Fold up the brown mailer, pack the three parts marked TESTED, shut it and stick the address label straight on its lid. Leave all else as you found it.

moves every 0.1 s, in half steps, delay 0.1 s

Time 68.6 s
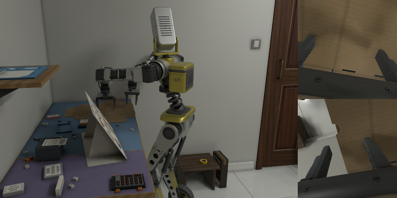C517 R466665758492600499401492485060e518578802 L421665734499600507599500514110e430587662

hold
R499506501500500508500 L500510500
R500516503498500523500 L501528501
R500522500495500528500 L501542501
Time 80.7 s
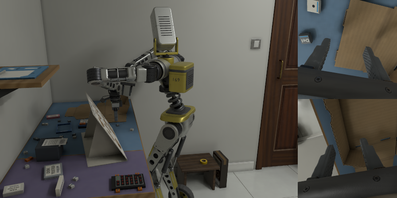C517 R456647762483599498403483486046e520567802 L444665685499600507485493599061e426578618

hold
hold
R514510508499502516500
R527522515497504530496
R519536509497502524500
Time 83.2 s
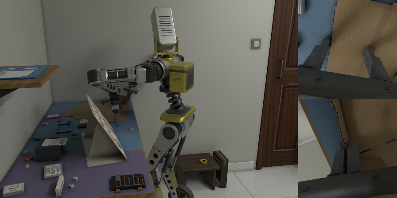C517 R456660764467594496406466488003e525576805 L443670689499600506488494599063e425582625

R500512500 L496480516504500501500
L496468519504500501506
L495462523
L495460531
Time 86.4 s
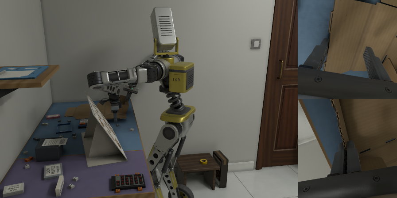C517 R456660764467594496407466488003e525575805 L442664692496595530488470595062e428582613

L496492534524500503460
L495500523516500501460
L497500509506500500460
hold
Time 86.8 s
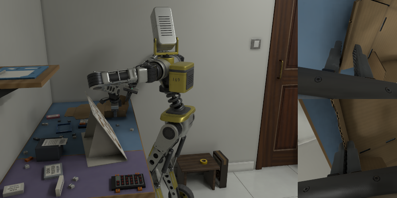C517 R456660764466594496407466489003e525575805 L441663697495592540489460591022e429583611

hold
hold
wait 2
L499498501497500500500
L496482510486500498500
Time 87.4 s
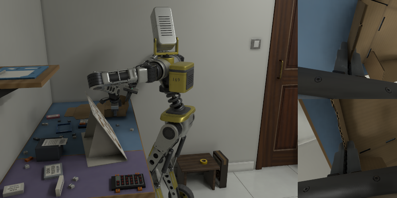C517 R456660764466594496407466488003e525575805 L441663697495591541489459590003e429583611

L495462520476500497500
L497454530473500497500
R501512501500498497500 L496454534473500497500
L494456541474500498500
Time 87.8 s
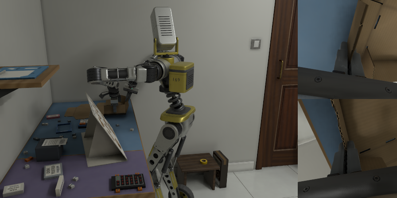C517 R456660764466594496407466489003e525575805 L441655701498597524488476596003e425575625

L493462546476500499500
L495468550479500499500
L494474554483500498500
L493482551486500498500e510484572
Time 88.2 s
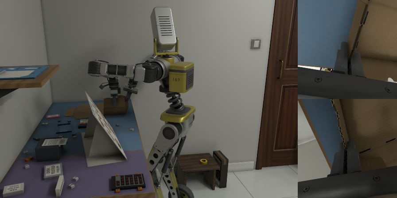C517 R456660764466594496407466488003e525575805 L440648710499600507488493599003e425571639

L495488544489500498500e511492562
L497492527
L499496510500500500500
hold
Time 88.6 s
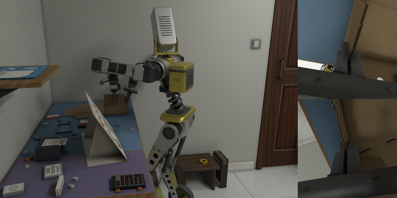C517 R456660764466594495407466489003e526575805 L439646718500600498488502599003e427569652

hold
R503508500
R503502497
R510500490503504497500 L500496494501504499500
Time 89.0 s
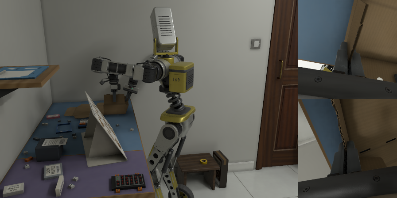C517 R456660764467594495407466489003e526575805 L439646718500600498488502599003e427569652

R518500478501508499500 L501498487501508499500
R523502472501510499500 L504498481503510500500
R526504467501512499500 L503500479503512500500
R527502462501514499500 L503500476500516500500
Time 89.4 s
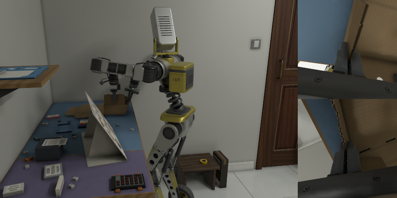C517 R460660759467594498406467496003e525576805 L439645715500600498495502600003e426569649

R528502458501514499500 L503500476500516500500
R530502456501514499500 L505500474501516499500
R531502455500514500500 L505500474503516500500
R530502456500514500500 L505500474503518500500
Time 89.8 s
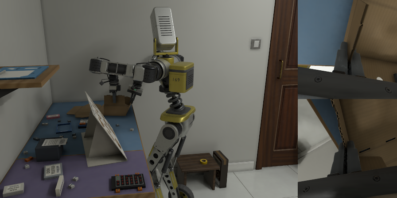C517 R466660751467594503406467508003e522578804 L440645710500600498508502600003e425569644

R528502458500514497500e467510486 L503500476500518500500
R527504459500514497500e464510483 L503500479500516500500
R524504462500512500500 L504500481500514500500
R521504468499510499500 L504500484501512499500
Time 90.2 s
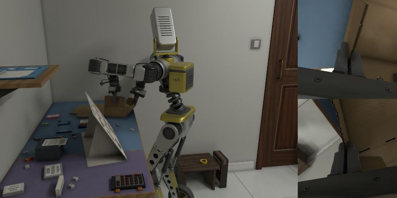C517 R473660741467594508408466521003e514582800 L441645704499600498522502597003e425569639

R516502474500506497500 L502500486503508500500
R509502484500502497500 L501500493503504500500
hold
L499500501500500500500
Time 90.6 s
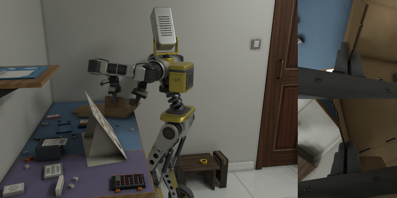C517 R475660737468594509409466525003e511584798 L441645702500600498526502596003e425569636

hold
L500500500
L497500497503500500500
L488504478507502498500
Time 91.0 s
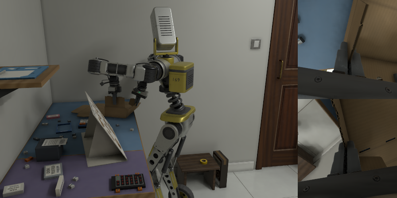C517 R475660737468594509409467525003e511584798 L441645702500600498527502596003e425569636

L479510458514504497533e503506426
L478510444518502495500e511508406
R501502499499498499533 L481498444517500497538
L489460468510504498500
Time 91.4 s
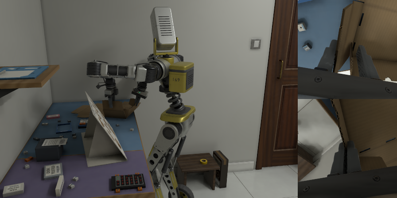C517 R475660737468594509409467524003e510584798 L437647693503600509528491596047e426570623

R499496501499500499529 L494424497503512500514
R504474504495502487500 L491422527499538504500
R509450505492506473508 L483438547496568507513
R512436522486522465500 L479456557497582509500e491476563
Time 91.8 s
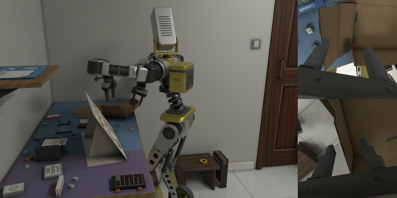C517 R476656738475597507407474526053e511582798 L435632694503599511548489587074e428566616

R513434542483542465503 L481472562497586509514e491486565
R511450562483560474500 L485494566497586509500e491500571
R507472578484572482500 L490520570500586508512e493514575
R505488589484578491500 L494546574502586507500e494530577
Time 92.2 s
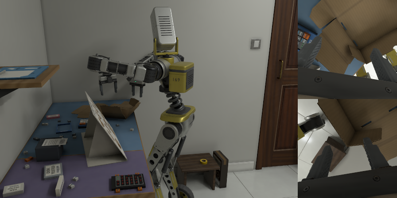C517 R478644748498600499420499560057e520573803 L431628708502600507591495540100e426563631

R503496593486580495500 L500566574502584507508e497544577
R501502593487578496500 L501578566503574506500e503544571
R499506589487576496503 L501586552502558504500
R496520584487572496500 L500590530502534504500
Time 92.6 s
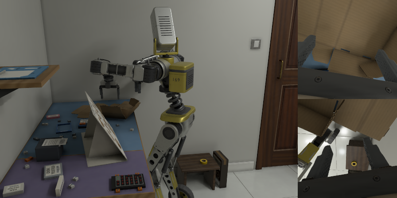C517 R478643771498599487475512596057e543576809 L431646724502600506598499478109e426574651

R493540578490566496500e533514503 L500592511501514501500
R490562564493554496500e510514501 L500584500
R488578549493542496500 L499568499
R488574533496530496500 L500538500
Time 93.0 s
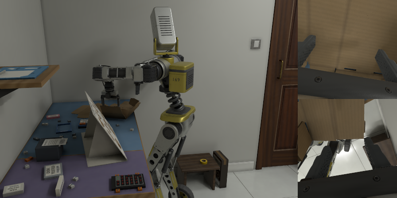C517 R476656786495598481518520596060e546580809 L431664726502600506596500472109e427584655

R491556524497520497500
R496530513
R499510504500502500500 L499500499
hold
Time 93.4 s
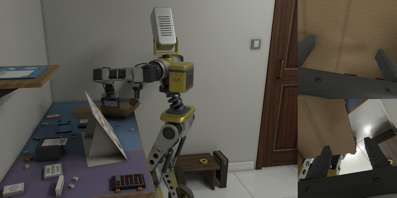C517 R475664789494598480527521594060e544583809 L431665726502600506596500472109e427585655

hold
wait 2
L501500499
L501498499
hold
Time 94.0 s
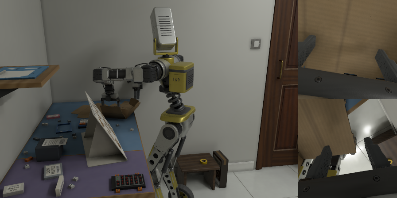C517 R475664789494598480527521594060e544583809 L431665726502600506596500472109e427585655

hold
hold
R498508496499500501500 L503514497
R495518493494498503500 L504526493500498500500
R494522492492498503500 L503530491
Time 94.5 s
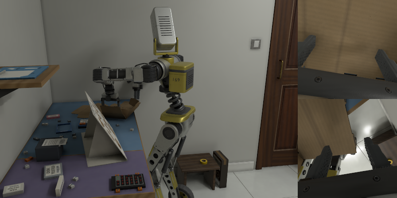C517 R475665788494598479527522594060e544584809 L431667725502600506596500472109e427586654

R494520492492498503500 L503530491500496500500
R495520490493498502500 L503530491
R495520490493496502500 L502534489500498500500
R494512489494498500500 L502536489
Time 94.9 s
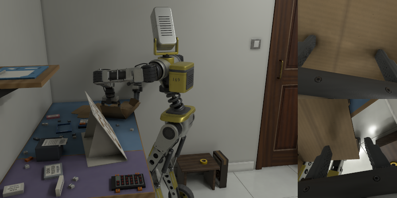C517 R474669787492596474525527593060e543586809 L432670724502600507597500474109e427588654

R492504485494500500500
R494500480 L502536489497498500500
R494498480496500502500
R494486483497500500500
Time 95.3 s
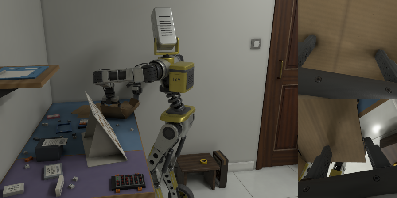C517 R473671784492595470524531592062e542587808 L432670724502600508597500474109e427588653

R494474483501500499500e499484501
R492466479500498500500e499482501
R490466472493498502500e501486501
R487478466483500503507
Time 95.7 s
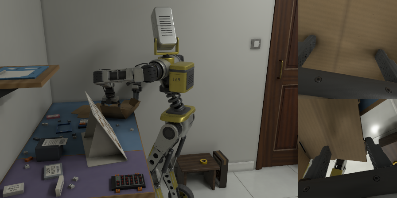C517 R473666783492596472524529593063e542584809 L431670724502600507596500474109e427588653

R487494464479500505490
R491502475483498503500
R495504490493498502460
R497500497497500500460
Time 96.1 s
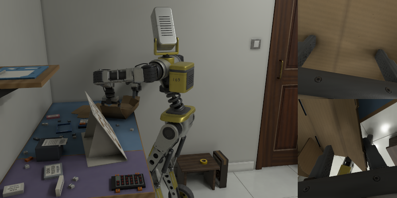C517 R471663777490592462523539589052e542585809 L431670724502600508596500474109e427588653

R499500499499500499477
R497502500500500500500
hold
hold
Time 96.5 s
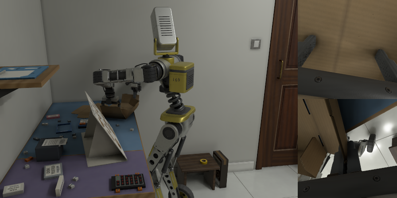C517 R471663775489591460523542588003e542585808 L432670724502600508597500474109e427588653

R500498508506500500500
R500480500515500495500
R495462490525500493500
R494454480529500492500
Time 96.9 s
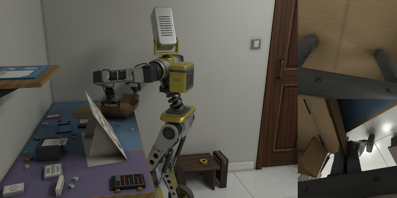C517 R471661775490593463523538590003e541584809 L432670724502600508597500474109e427588653

R493454475529500492500
R490456469528500493500
R490460464525498493500
R487464458521498495500
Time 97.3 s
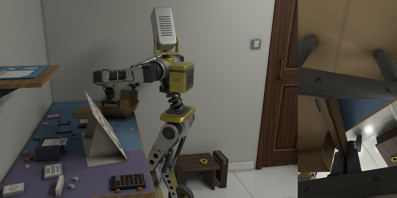C517 R469652768496599484525517595003e534578807 L432670724502600508596500474109e427588653

R487468455518498495500e438470478
R487476455518500495500
R487478458514500497500
R492484473507498498500
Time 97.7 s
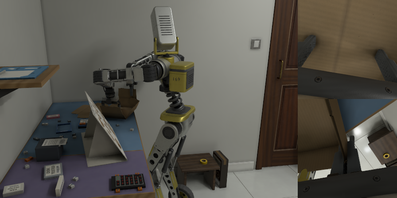C517 R467647759499600498526502597003e521573803 L432670724502600507596500473109e427588654

R495488490
hold
hold
R505494521493500502500
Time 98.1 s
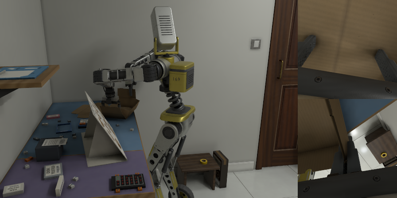C517 R466646756500600502526498597003e517572801 L432670724502600507596500473109e427588654

R513500542487500505500
R515508549486500503500
R513510545489500503500 L501534490
R508504529 L501508490
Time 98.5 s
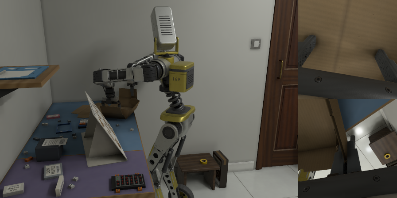C517 R468649764498600492526509596003e528575806 L432670724502600507596500473109e427588654

L501478490497496500491
R506494503503504500500 L489454498500492500500
R510498495500508500500 L473444508501486499484e495468490
R512502492500512500500e509498503 L465458511500484497500e499478501
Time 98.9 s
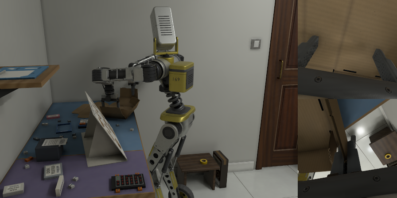C517 R470648765497600492528508596003e531575807 L429662724502600507598500479084e426583652

R514502491500514500500e504496501 L459472511501480496488e499488501
R512500490500514500500e504498501 L456480506501474496500e499494501
R511508491500512500500e504500501 L455484499500468497493e500494494
R508508494500508500500 L457486490500460497500
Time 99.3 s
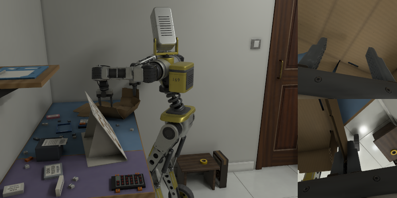C517 R473649763497600492538508592003e532575807 L420657725504600508600497498065e426581652

R506504497500504500500 L458488480498454496496
L462492473498450496500
R500496500500500500539 L465494470497448497497
R503470506496500502500 L470496467497450497500
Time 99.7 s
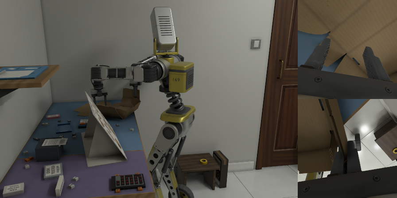C517 R473649763496600492540508591003e532575807 L411654719504600508593494535058e425581647

R501442514493500502540 L475498466498450496496e495490473
R470436524496500502516 L480500465498450496500
R430446531500500500500e463474490 L486504462498450496497
R398470539503500500500e429480480 L490508458498448496500
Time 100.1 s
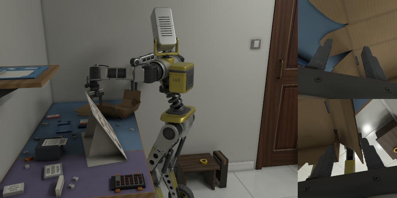C517 R469637767495599489540512591048e535572807 L407654713504600508576492564051e425579643

R383494544504500498500e410496471 L497510456498450496500
R383518547e410512465 L500514459497454497500
R397540543503500500500e415526462 L503520462497460497500
R437574529e445540474 L505528472500474497500
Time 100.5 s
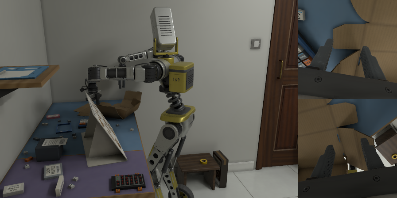C517 R442639777497600491540510591048e513572799 L407657702503600508544492589051e424579633

R478600515503500500500e474546487 L505532483501490499497
R502600507e491544495 L504522493
R507580504e497536497
R506544503
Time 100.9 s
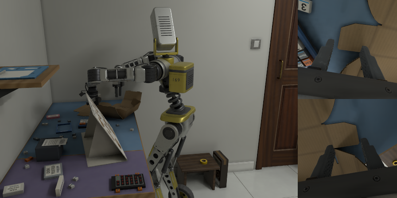C517 R439657779497600492540509591048e509580797 L407662700503600509540491591048e425581631

L500500500
R501502499
hold
hold
hold
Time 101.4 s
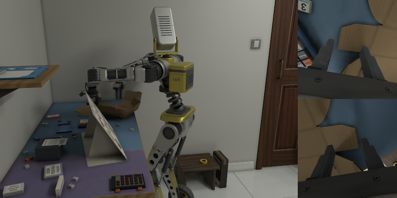C517 R440660780497600492540509591048e509582797 L407662700504600508540491591048e425581631

R501516499500500500503 L502522507500498500506
R503534497499500501506 L502542513
R504540496 L503544511
R503536497 L502532507
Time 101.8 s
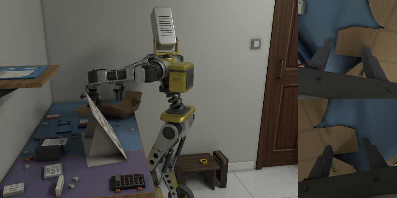C517 R440666779496600492540509591054e509586797 L408669702504600508540491591054e425585634

R503530497 L503518508
R500526497 L505506513
R495516493 L506506517
R494506489 L508506521
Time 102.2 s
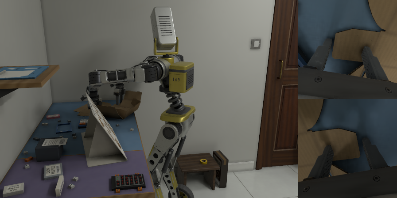C517 R441670778496600492540509591054e508588796 L408670703503600507539492592055e425586636

R492506482 L508506515
R491504481 L505504510
R494494483 L506496508
R494484483 L505486510
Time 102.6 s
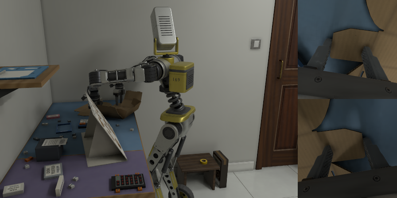C517 R440671777497600494540507591056e507588795 L409670704503600507539493592056e425586637

R494476483 L505476513
R492472482e497480500 L508470515
R491468478 L509468519
R489468474 L511466524
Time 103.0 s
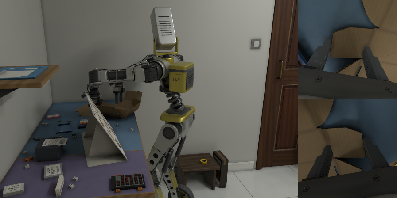C517 R440666776497600494540507591056e507586795 L409666705503600507539493592056e425584637

R489470471 L514468529
R489476474493500502500 L514474526506502497500
R498490493487498505500 L504488504514502494500
R511504521482498508500 L491504478518500492500
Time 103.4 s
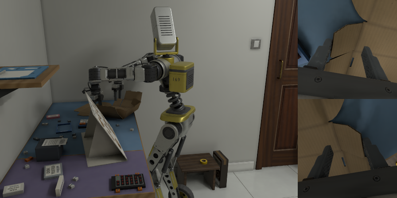C517 R438660773496599490539511591054e507583796 L410659708504599510540489591054e424581636

R515514533482500508500 L485514467518500492500
R512520531485500508500 L488522472515500492500e504514457
R508516518 L492516485
L497504494503500500500
